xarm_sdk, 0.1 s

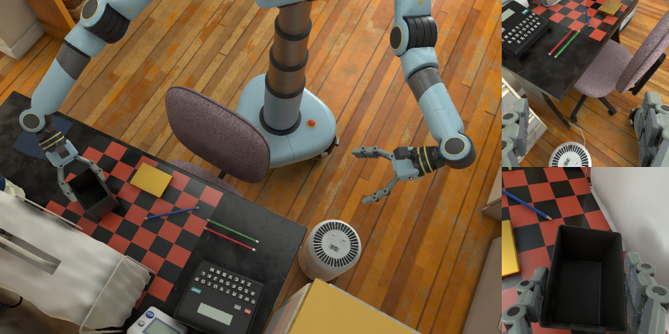R 374 -726 94, 73 28 -63, 47 -87 16, 77. L 587 -31 219, -17 -80 -57, -98 21 0, 104. Camera 851 -388 1153, -36 10 -93, 27 96 0
right.set_servo_cartesian([374.3, -725.9, 93.9, 165.5, -49.5, 39.5])
right.set_gripper_position(633)
left.set_servo_cartesian([586.9, -30.9, 218.9, -179.9, -54.9, -102.2])
left.set_gripper_position(850)

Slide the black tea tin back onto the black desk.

right.set_servo_cartesian([374.7, -725.1, 91.5, 165.9, -49.3, 39.3])
right.set_gripper_position(554)
left.set_servo_cartesian([587.0, -30.8, 218.8, -180.0, -54.9, -102.2])
